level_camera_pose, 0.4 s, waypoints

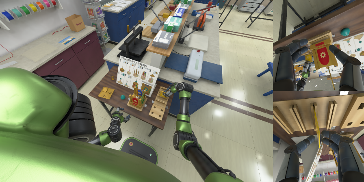R 270 743 470, -47 88 11, -38 -9 -92, 17, tips 0 -18 145, 12 16 146, -12 16 147. L -92 729 269, 33 77 55, -60 -28 75, 55, tips 0 37 145, 12 -36 147, -12 -36 146. Base. Camera 844, 0 83 55, 100 0 0
R568686367453588511462491408017t500500500i500500500m500500500 L477682317533577555440472575055t500500500i500500500m500500500 B500500500

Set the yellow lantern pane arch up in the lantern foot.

R567686367453588511462491408008t500504500i500496500m500495500
